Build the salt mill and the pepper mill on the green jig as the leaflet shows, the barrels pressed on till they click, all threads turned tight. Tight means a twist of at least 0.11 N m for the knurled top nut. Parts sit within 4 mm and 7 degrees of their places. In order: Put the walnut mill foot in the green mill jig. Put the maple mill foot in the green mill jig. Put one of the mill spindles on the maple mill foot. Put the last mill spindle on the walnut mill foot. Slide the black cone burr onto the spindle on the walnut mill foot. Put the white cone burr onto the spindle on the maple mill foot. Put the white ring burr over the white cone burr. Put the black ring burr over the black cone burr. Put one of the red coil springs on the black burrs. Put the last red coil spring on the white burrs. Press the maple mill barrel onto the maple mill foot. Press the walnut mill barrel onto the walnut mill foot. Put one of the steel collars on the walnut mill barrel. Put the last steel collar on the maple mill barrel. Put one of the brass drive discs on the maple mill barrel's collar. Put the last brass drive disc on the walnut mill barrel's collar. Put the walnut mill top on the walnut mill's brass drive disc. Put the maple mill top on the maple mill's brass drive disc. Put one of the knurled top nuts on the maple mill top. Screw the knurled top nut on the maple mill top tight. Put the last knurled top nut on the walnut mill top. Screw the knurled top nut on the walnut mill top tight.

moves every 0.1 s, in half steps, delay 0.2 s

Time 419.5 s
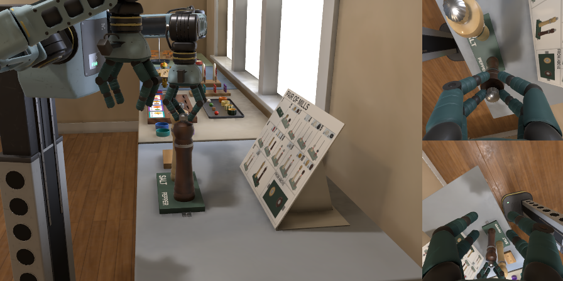C518 R460549468500600500405500532048t518468631i519532631m481532631r481468631e397524437 L484573532500600500598500481006t519513629i519491627m481483630r481517630e483520609

L513498494500604500500t500493497i500510494m500527486r500473486
L514498490500628500500t500500501i500501499m500518492r500482492
L513500486498642499500t500506503i500492504m500509497r500492497
L510500482498648499500t500510503i500487505m500503499r500498499
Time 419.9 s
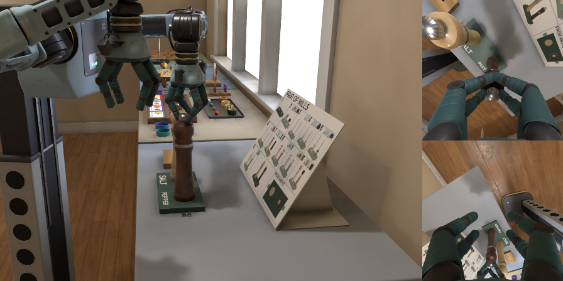C518 R461549468500600500405500532048t518468631i519532631m481532631r481468631e397524437 L486573532500600500583500444000t519508626i519497624m481483630r481516630e483521608

L506500481498650499500t500508502
L501500479500652500500t500496498i500505498m500516494r500484494
L497500478500652500500t500483492i500523487m500529485r500470485
L494498481498638499500t500479490i500529483m500535480r500465480
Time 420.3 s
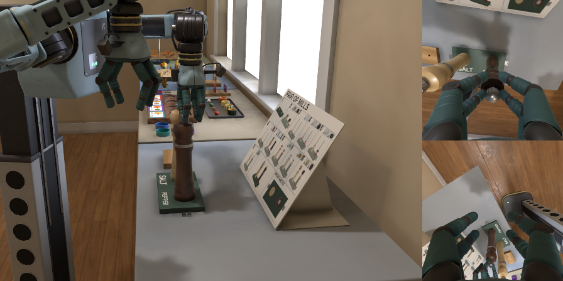C518 R460549468500600500405500532048t518468631i519532631m481532631r481468631e397524437 L488573528500600500516500401014t519517630i519486629m481482631r481518630e482521605

L490498486498616499500t500486493i500520487
L491498490498586499500t500493497i500510494m500527486r500473486
L491498495498562499500t500500501i500501499m500518492r500482492
L494498498498544499500t500506503i500492504m500509497r500492497
